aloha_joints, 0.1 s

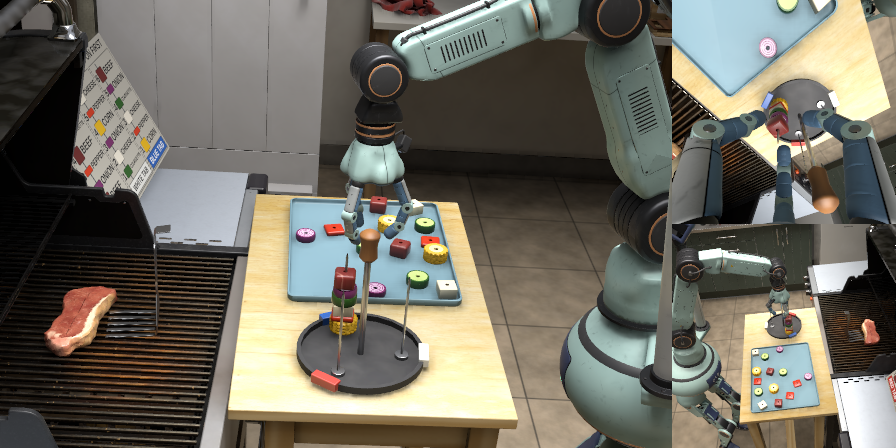R joints -32 11 95 -2 68 -104, 391 242 1126, -2 3 -100, -72 69 3, 48, tips 0 -32 146, 28 16 146, -28 16 146. Torso joints 281. Base. Camera 18 1499 1832, 28 -83 -47, -94 -35 6
[-0.551, 0.188, 1.657, -0.039, 1.187, -1.812, 0.34, 0.000, -0.032, 0.146, 0.028, 0.016, 0.146, -0.028, 0.016, 0.146, 0.281, 0.000, 0.000, 0.000]

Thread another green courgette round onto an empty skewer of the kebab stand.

[-0.483, 0.100, 1.829, -0.043, 1.105, -1.868, 0.34, 0.000, -0.032, 0.146, 0.028, 0.017, 0.146, -0.028, 0.016, 0.146, 0.281, 0.000, 0.000, 0.000]
